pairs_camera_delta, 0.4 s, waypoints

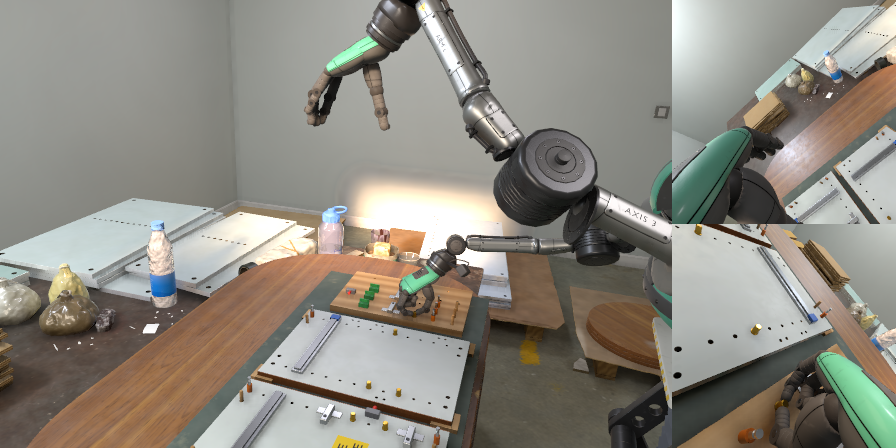R 205 245 1347, -3 94 34, -99 3 -17, 0, tips 18 35 106, 19 56 108, 7 43 70, -10 40 62, -21 40 56. L 25 -173 842, -2 94 33, 90 16 -41, 96, tips 15 12 123, 21 -106 124, 4 -106 125, -13 -107 122, -28 -104 102. Base. Camera 884, 2 -94 -33

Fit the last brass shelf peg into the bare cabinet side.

R: position x=+0 y=-7 z=-3 grip=+1 thumb thumb_x=+0 thumb_y=+4 thumb_z=-1 index index_x=+0 index_y=-4 index_z=-1 middle middle_x=+0 middle_y=+0 middle_z=-4 ring ring_x=+0 ring_y=+1 ring_z=-3 little little_x=+0 little_y=+0 little_z=-2 | L: position x=+0 y=+0 z=+0 | base forward=+0 left=+0 turn_left=+0.0
